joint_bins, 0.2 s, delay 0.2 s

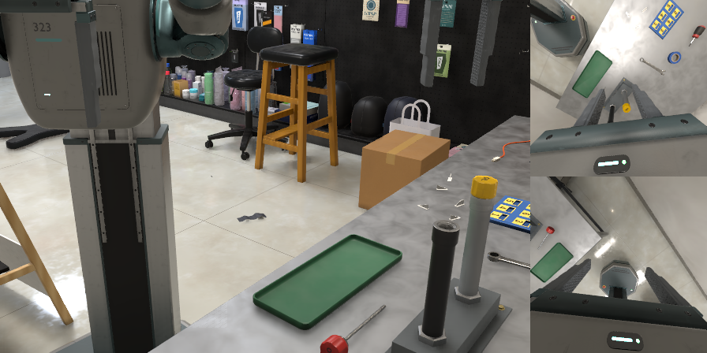R joints 113 2 -90 73 -68 97 -107, 596 91 326, 0 0 -100, 0 -100 0, 128. L joints 132 4 101 92 47 78 -84, 430 636 335, -1 0 -100, -6 100 0, 64. Torso joints 699. Camera 1237 353 506, -93 1 -37, 1 100 0

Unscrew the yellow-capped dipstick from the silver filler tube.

128 128 128 128 128 128 128 255 124 138 150 111 116 119 69 127 128
